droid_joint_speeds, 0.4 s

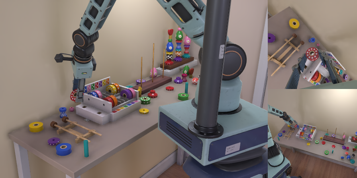R joints -71 37 -38 114 12 15 129, 499 287 134, 47 0 -88, 88 -12 46, 51. Torso joints 379. Base. Camera -613 630 591, 82 -44 -36, -47 -88 1

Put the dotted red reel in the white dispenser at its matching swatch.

[-0.10, 0.21, -0.31, -0.25, -0.34, 0.49, -0.17, 0.67, 0.000, 0.000, 0.000, 0.000]
